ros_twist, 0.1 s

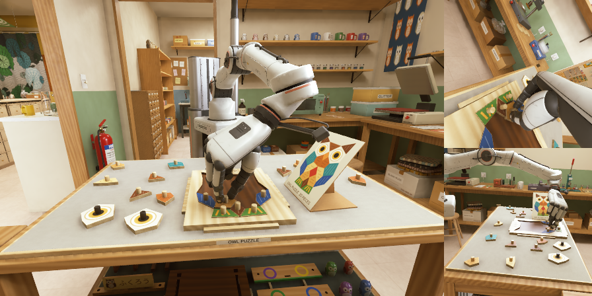R 715 -346 874, -31 -2 -95, 1 -100 1, 0, tips 22 50 177, 23 79 179, 9 63 91, -14 60 81, -31 59 74. Base. Camera 1107 -564 1119, -85 45 -27, 48 88 -1

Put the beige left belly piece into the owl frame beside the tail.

twist: {linear: {x: 0.012, y: -0.013, z: -0.002}, angular: {x: 0.00, y: 0.00, z: 0.00}}
gripper: {position: 0.000}
thumb: {thumb_x: 0.000, thumb_y: 0.000, thumb_z: 0.000}
index: {index_x: 0.000, index_y: 0.000, index_z: 0.000}
middle: {middle_x: 0.000, middle_y: 0.000, middle_z: 0.000}
ring: {ring_x: 0.000, ring_y: 0.000, ring_z: 0.000}
little: {little_x: 0.000, little_y: 0.000, little_z: 0.000}
cmd_vel: {linear: {x: 0.000, y: 0.000}, angular: {z: 0.00}}
